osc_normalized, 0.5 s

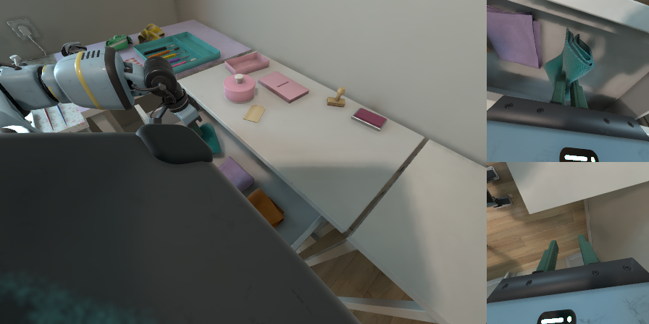R 496 -301 946, 19 0 -98, 98 -2 19, 40. L 347 492 798, 22 -6 -97, 0 100 -6, 11. Base. Head 50 54. Camera 184 56 1228, 38 45 -81, 77 -64 0

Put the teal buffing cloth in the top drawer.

[0.000, 0.000, 0.000, 0.000, 0.000, 0.000, 0.28, -0.003, 0.143, -0.212, -0.092, -0.005, 0.001, 0.90, 0.000, 0.000, 0.000, 0.000, 0.000]
